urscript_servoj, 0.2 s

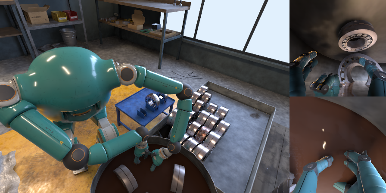R joints 107 -5 -85 67 57 -81 -12, 359 229 288, 0 2 -100, -36 93 2, 7, tips 0 -13 146, 12 12 147, -12 11 146. L joints 76 79 -82 96 -49 40 -27, 375 235 244, -27 -63 -73, 92 -40 0, 106, tips 0 63 144, 12 -60 146, -12 -60 146. Torso joints 72. Base. Camera 773 -31 1114, -68 42 -60, 50 87 5
servoj([1.8635, -0.0828, -1.4825, 1.1728, 1.0012, -1.4060, -0.2016]) # right
rq_move(241) # right
set_thumb([0.000, -0.013, 0.146]) # right
set_index([0.012, 0.012, 0.147]) # right
set_middle([-0.012, 0.011, 0.146]) # right
servoj([1.3220, 1.3832, -1.4368, 1.6771, -0.8500, 0.7029, -0.4768]) # left
rq_move(40) # left
set_thumb([0.000, 0.063, 0.144]) # left
set_index([0.012, -0.060, 0.146]) # left
set_middle([-0.012, -0.060, 0.146]) # left
set_torso([0.072])
set_base([0.000, 0.000, 0.0000])

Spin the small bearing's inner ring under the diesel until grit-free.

servoj([1.8914, -0.0721, -1.5201, 1.1908, 1.0439, -1.3881, -0.3344]) # right
rq_move(242) # right
set_thumb([0.000, -0.012, 0.146]) # right
set_middle([-0.012, 0.010, 0.147]) # right
servoj([1.3436, 1.3961, -1.4555, 1.6915, -0.8771, 0.6473, -0.3889]) # left
rq_move(57) # left
set_thumb([0.000, 0.056, 0.146]) # left
set_index([0.012, -0.059, 0.146]) # left
set_middle([-0.012, -0.059, 0.147]) # left
set_base([0.000, 0.000, 0.0001])
